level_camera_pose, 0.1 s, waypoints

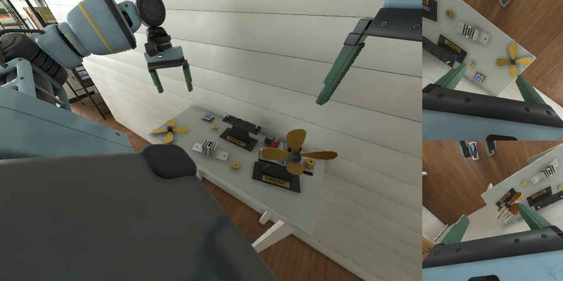R 203 98 143, 0 100 0, -60 0 80, 110. L -131 227 491, 15 99 -8, -96 16 24, 110. Base. Head 53 45. Camera 1260, 0 71 71, 100 0 0
R551525286500600500440500580110 L467557373515599492404516524110 B500500500 E500500

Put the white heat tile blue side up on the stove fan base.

L467565377519598489402519496110
